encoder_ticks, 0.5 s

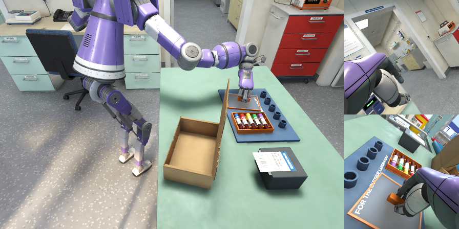R joints 21 58 16 67 21 -109 113, 241 -686 41, 0 1 -100, -84 -54 0, 11, tips 15 33 125, 24 59 126, 6 60 125, -10 40 66. L joints 13 54 14 134 21 -60 41, 487 348 243, 57 8 -82, -81 -12 -57, 16, tips 15 -25 124, 15 -68 126, 6 -43 75, -10 -40 66. Torso joints 481. Base. Camera -594 -955 626, 57 50 -65, 66 -75 0
2283,2709,2235,2810,2281,811,3330,11,15,33,125,24,59,126,6,60,125,-10,40,66,2191,2660,2205,3575,2285,1371,2515,16,15,-25,124,15,-68,126,6,-43,75,-10,-40,66,481,0,0,2048

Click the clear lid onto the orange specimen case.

2247,2739,2288,2851,2298,772,3305,0,16,47,121,23,52,124,6,55,124,-10,40,64,2191,2660,2205,3576,2285,1370,2515,16,15,-25,124,15,-68,126,6,-43,75,-10,-40,66,481,0,0,2048
